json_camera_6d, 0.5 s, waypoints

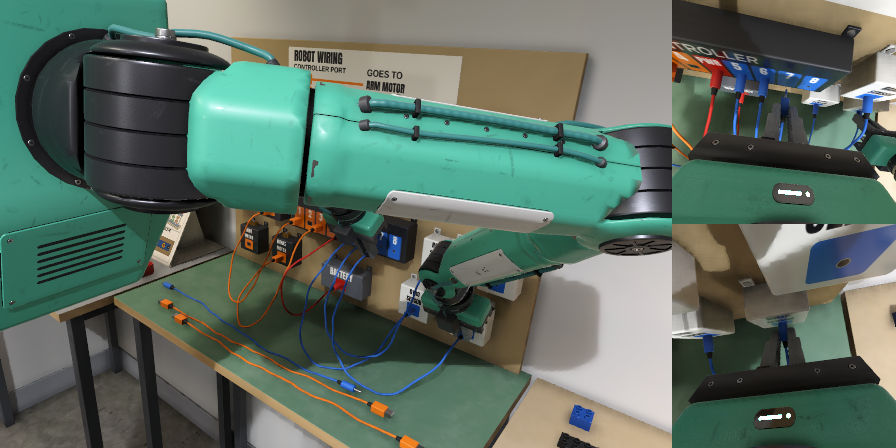R 240 205 924, 30 64 71, 79 25 -57, 11. L 65 53 985, 32 62 72, 78 25 -57, 11. Base. Camera 1385, 5 -94 -35
{"right": {"position": [0.240, 0.205, 0.924], "rotation": [0.541, -0.726, 0.426, 0.785, 0.253, -0.565], "gripper": 0.011}, "left": {"position": [0.065, 0.053, 0.985], "rotation": [0.535, -0.743, 0.403, 0.782, 0.255, -0.569], "gripper": 0.011}, "base": [0.000, 0.000, 0.000]}

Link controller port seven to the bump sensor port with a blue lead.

{"right": {"position": [0.240, 0.205, 0.925], "rotation": [0.540, -0.731, 0.418, 0.785, 0.257, -0.564], "gripper": 0.000}, "left": {"position": [0.066, 0.053, 0.986], "rotation": [0.535, -0.742, 0.404, 0.782, 0.255, -0.569], "gripper": 0.000}, "base": [0.000, 0.000, 0.001]}
